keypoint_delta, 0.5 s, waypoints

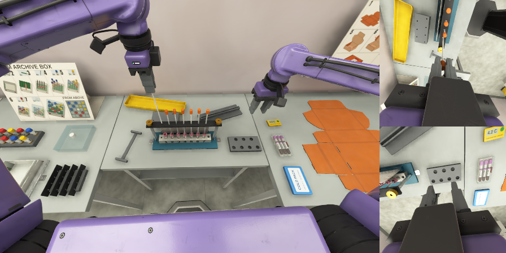R 276 427 370, 0 100 0, 100 0 5, 37. L -122 287 342, 0 100 0, 2 0 -100, 11. Base. Head -3 56. Camera 649, 0 83 56, 100 0 0

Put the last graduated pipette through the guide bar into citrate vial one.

R500500500 L499512500501501505501501496 B500500500 E500500
